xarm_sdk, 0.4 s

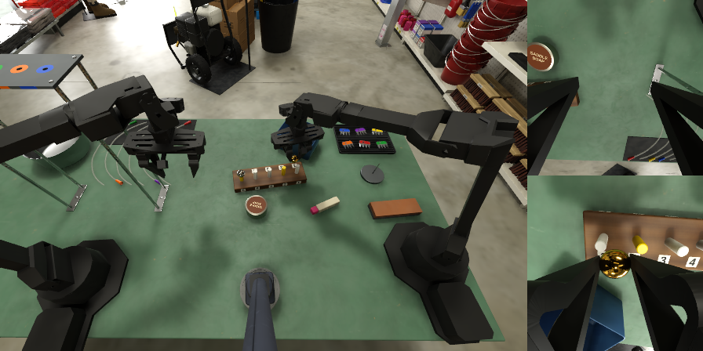R 364 -128 866, 0 0 -100, -23 97 0, 27. L 227 176 997, -5 4 -100, 1 100 4, 66. Camera -88 -4 1418, 57 -3 -82, -6 -100 0
right.set_servo_cartesian([364.1, -128.1, 866.1, 180.0, 0.2, -166.7])
right.set_gripper_position(343)
left.set_servo_cartesian([227.4, 176.4, 996.6, 177.8, -2.7, 179.5])
left.set_gripper_position(850)

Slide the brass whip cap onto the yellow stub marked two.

right.set_servo_cartesian([359.0, -97.3, 854.4, 180.6, -0.1, -160.3])
right.set_gripper_position(215)
left.set_servo_cartesian([227.5, 176.3, 996.7, 177.8, -2.7, 179.5])
